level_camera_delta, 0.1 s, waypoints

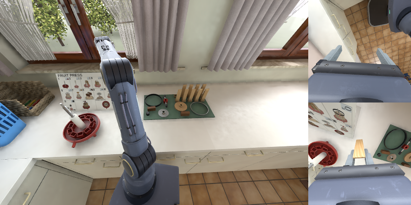R -260 397 584, 0 100 1, 90 0 43, 27. L -495 279 -176, 1 100 0, 92 -1 -39, 110. Base. Head -82 46. Camera 664, 0 72 69, 100 0 0

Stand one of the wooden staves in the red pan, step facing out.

R447503470500421500473 L500500500500499500500 B500500500 E505500
